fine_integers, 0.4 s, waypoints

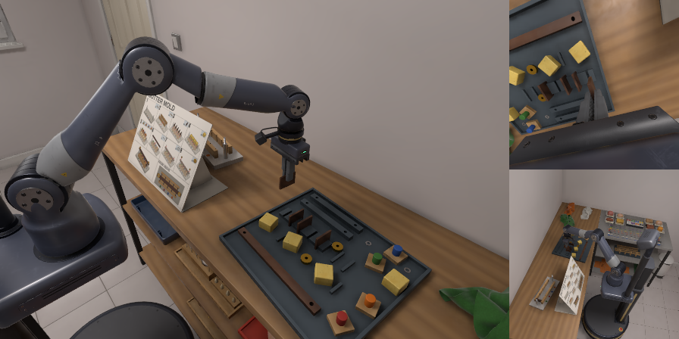R 597 -261 154, 0 -1 -100, 13 99 -1, 5. Base. Camera 69 -709 649, 55 61 -57, 74 -67 0
59666,-26102,15382,1983,31321,-99,490,0,0,0

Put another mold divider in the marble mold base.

61475,-11850,17919,2356,31285,-43,0,-1,6,-1
